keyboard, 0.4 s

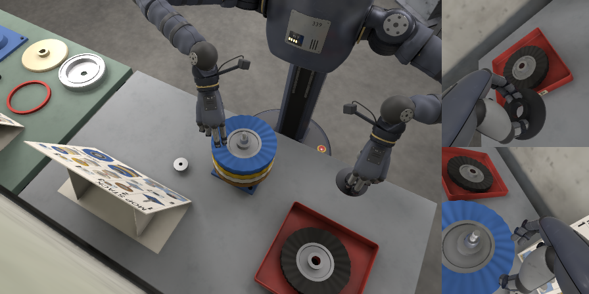R -24 772 512, 6 100 0, 9 0 -100, 58, tips 15 10 125, 24 84 125, 6 83 126, -10 40 66, -21 39 59. L 346 816 378, 0 100 0, 44 0 90, 33, tips 15 -22 124, 23 -70 125, 6 -71 125, -10 -41 56, -22 -41 51. Base. Camera 994, -2 86 51, 100 3 0

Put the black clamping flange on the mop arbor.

R> a59 f24 q4 j1 L> a82 r33 w37 e10 x14 ring 0 -1 -1
